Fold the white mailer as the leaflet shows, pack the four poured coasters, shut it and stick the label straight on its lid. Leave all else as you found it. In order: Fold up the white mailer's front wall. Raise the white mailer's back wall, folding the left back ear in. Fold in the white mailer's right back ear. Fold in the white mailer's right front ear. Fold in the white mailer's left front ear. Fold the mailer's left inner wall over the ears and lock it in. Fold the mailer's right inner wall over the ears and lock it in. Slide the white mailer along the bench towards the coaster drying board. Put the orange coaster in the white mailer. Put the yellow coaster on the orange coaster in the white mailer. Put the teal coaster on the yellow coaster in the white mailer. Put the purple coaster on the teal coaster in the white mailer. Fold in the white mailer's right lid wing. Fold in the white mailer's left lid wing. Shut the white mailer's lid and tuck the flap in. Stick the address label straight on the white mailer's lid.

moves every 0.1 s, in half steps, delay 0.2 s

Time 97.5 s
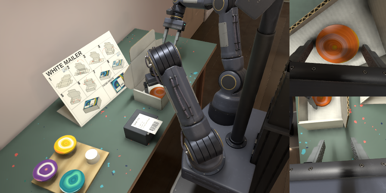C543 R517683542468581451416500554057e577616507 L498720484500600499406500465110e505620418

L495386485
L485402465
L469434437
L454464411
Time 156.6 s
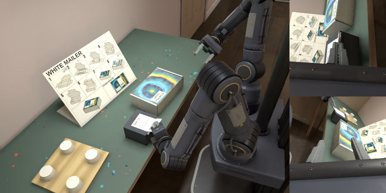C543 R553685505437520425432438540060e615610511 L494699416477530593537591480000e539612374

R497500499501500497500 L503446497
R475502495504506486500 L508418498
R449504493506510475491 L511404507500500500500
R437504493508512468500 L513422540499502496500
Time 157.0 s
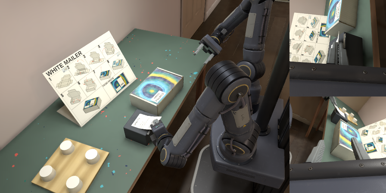C543 R552685505438521425432439540060e615610511 L494694415478530593537591480000e547610370

R433506494510514465500 L515450577496504495500
R433508494510514465500 L514476601496506493500
R434508496510514465486 L514488607496506493500
R436508496510512465500 L516494606496504493500
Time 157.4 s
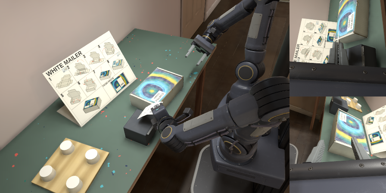C543 R540686503438538431423452543056e619609508 L496679423480532593539590478000e567611354

R439506495510512467500 L515496604498504492500
R437504493510514467500 L516498608498506492500
R437504493510514467486 L514502609496506493500
R437504493508514468500 L516506606496506493500
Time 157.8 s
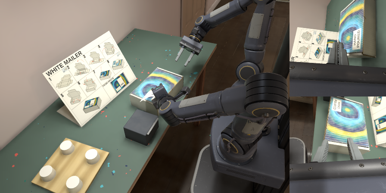C543 R526688502445558440417470547042e616610509 L499676446485536592542587474000e562610358

R437504495508514466500 L516510606495506491500
R439504495508514466500 L516512606496506493500e466492589
R448504494509512470500 L513512599498504492500e473496586
R467502494506508481500 L510508564499502496500
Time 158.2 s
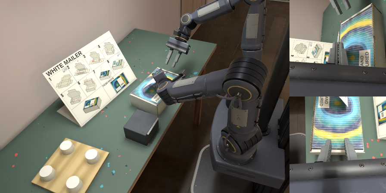C543 R512689501456574449416487553028e605610513 L502678469491540591546583468000e553607372

R489500497502504493500
hold
hold
hold
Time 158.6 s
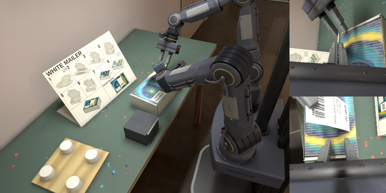C543 R504690501465582455418497558028e596612513 L504679483494542591548581466000e549607384

hold
hold
R503498501 L499500498
hold
L500498500
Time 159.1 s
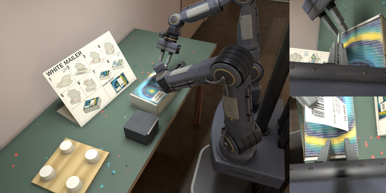C543 R505690501465582455419497558028e596612513 L504679483494541591548581466000e549607384

hold
hold
R501496497 L507514502
R499494496 L511528503498500501500
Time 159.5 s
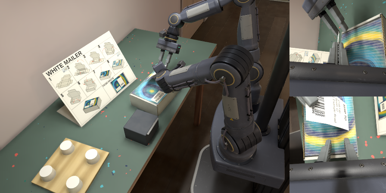C543 R505690501465582455419497558028e596612513 L503679483494541591548581466000e549607384

R491492492 L516536499
R485494486 L520536489
R480494477 L518534486
R477498468 L517532488
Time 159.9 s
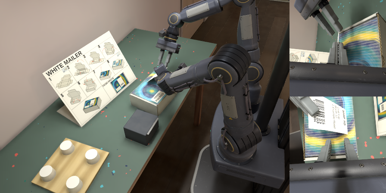C543 R504689500465582455419497558028e596612513 L505684483494542590548581466000e548607386

R471506457 L513534489
R467516450 L512534492
R470528453 L508530493
R477534463 L505524496
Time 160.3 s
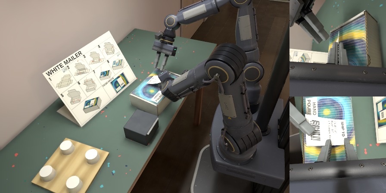C543 R499689494465582455419497558028e591612512 L508692481494542590548581466000e546608389

R489524478 L503514497
R498508492 L502504499
hold
hold
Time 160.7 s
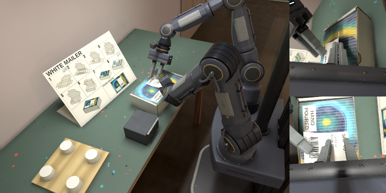C543 R493695486465582455419497558028e585613511 L509697480494542591548581466000e544609392

hold
hold
L502498499
L504498501
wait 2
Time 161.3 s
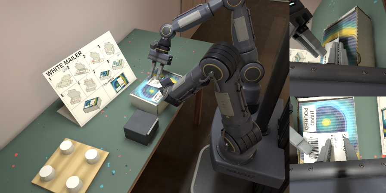C543 R493696486465582455419497558028e585613511 L509697480494542590548581466000e544609392

hold
R502518499
R500534500 L502500499500500500510
R500532500
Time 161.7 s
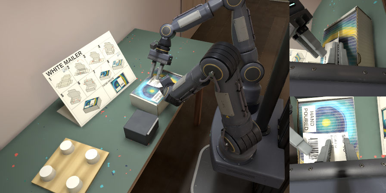C543 R493696486465582455419497558028e585613511 L510697480494542590548581466000e544609392

R502518499
R502512499
hold
hold
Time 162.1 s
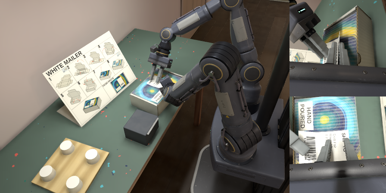C543 R493700486465582454419497558028e582614512 L510697480494542590548581466010e543609393

L499498498
hold
hold
hold
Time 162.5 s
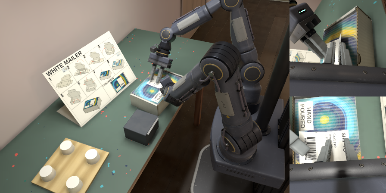C543 R493700486465581454419497558028e582615512 L510697480494542590548581466010e543609393

R502494499 L503488476
R509478495 L504474448500500500520
R530466476 L507464426
R551470462 L509460417500500500530
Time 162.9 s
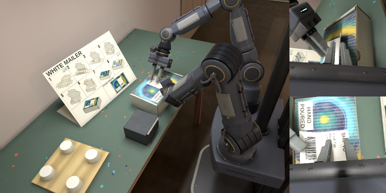C543 R493700487465582454419498558028e582615512 L510696477494542590548581466010e544609390

R544490469 L505468425
R529508480 L498476435500500500534
R520516485 L492480444
R520518485 L492480442
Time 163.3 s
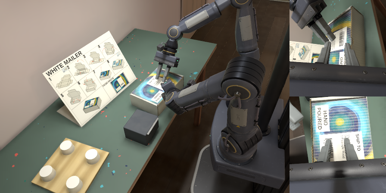C543 R501696481464582455419497558028e591611510 L511688461494542591548581466037e553608371

R514522491 L492478437
R506526498 L494478437
R502518499 L496484457
R503504501 L499494485
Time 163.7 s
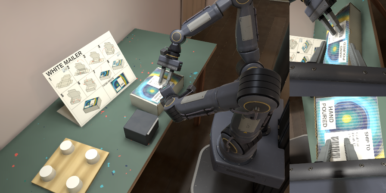C543 R504700478465582455419497558028e592611510 L509684448494542591548581466050e560609361

R513480513 L500500500
R524450528502500499522
R534424539
R538420546
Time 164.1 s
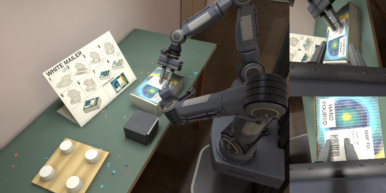C543 R506698480465582455419497558028e593611510 L508683444494542591548581466050e563610357

R540428552
R540440552
R527466531
R510486511
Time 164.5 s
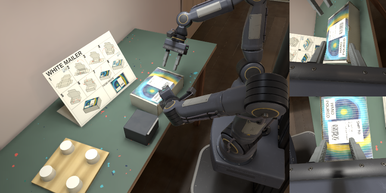C543 R513682490464582455419496558050e607609509 L508683444494542591548581466050e563610357

hold
hold
R502500499
hold
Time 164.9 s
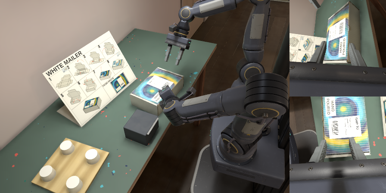C543 R516680493465582455419497558050e611609509 L508683444494542590548581466050e563610357

hold
hold
hold
hold
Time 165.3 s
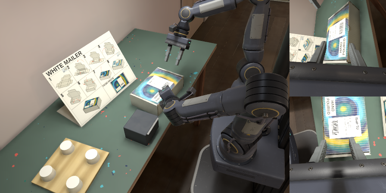C543 R516680493465582455419497558050e611609509 L508683445494542590548581466050e563610357

hold
hold
hold
hold
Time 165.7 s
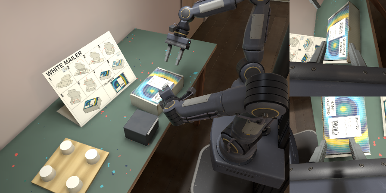C543 R516680493465582455419497558050e611609509 L508683445494542590548581466050e563610357

done
